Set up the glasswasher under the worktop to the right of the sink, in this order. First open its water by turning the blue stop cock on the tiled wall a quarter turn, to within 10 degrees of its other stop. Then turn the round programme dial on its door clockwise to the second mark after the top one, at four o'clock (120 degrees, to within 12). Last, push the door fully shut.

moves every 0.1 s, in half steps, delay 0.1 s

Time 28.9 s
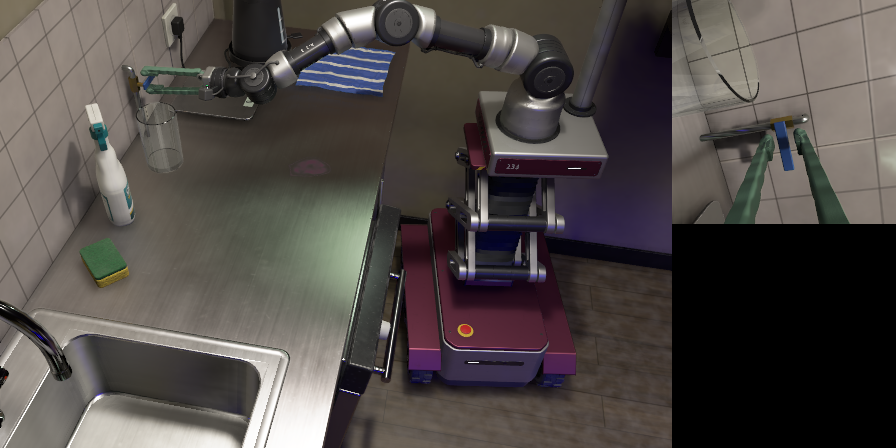C545 R392720591402509517492400502014e535689610

R502498502
hold
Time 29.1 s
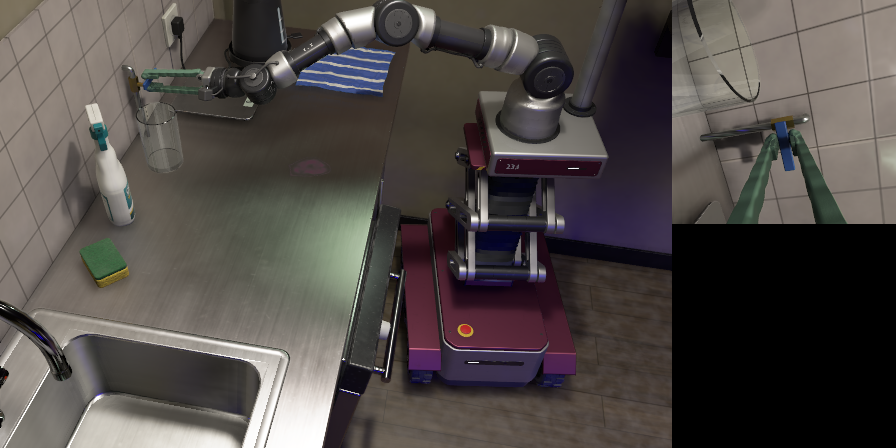C545 R392720591402509517492400502014e535689610

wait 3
R502502502482500502500
R502506500461500507500
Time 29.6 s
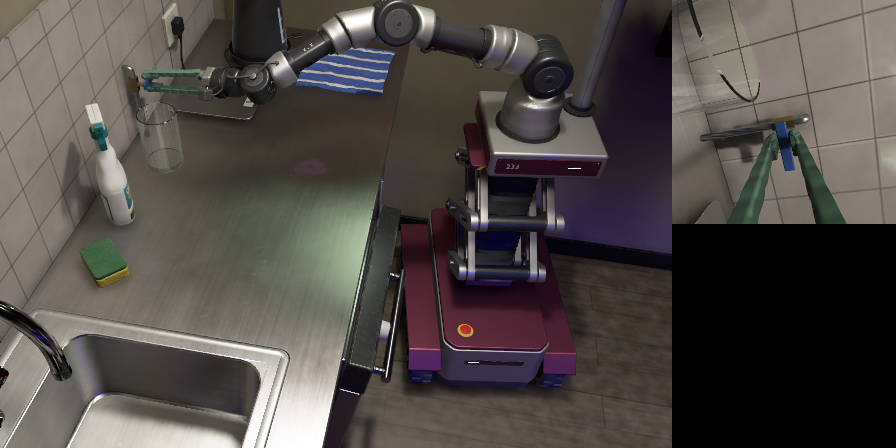C545 R392720591402509517492400503014e535688611

R502512498437500512500e493526505
R501518496417502514500e492534513
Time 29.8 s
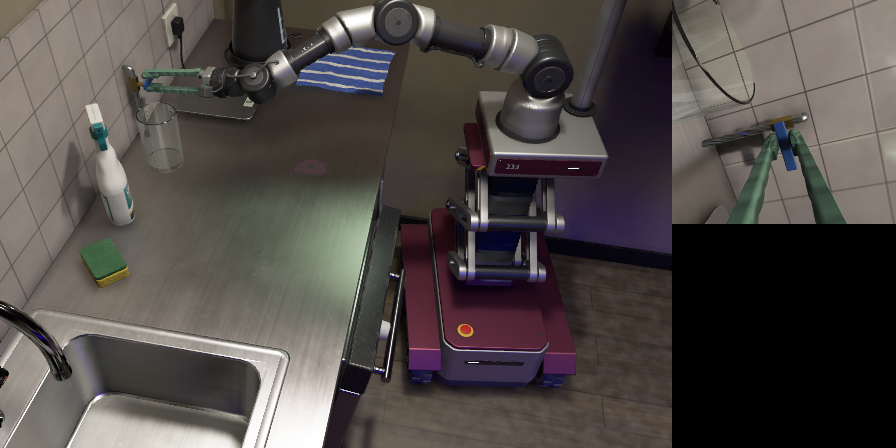C545 R391720591402508516495402519016e534690613

R501524492409500513500e488540514
R501528488405498514500e487544512
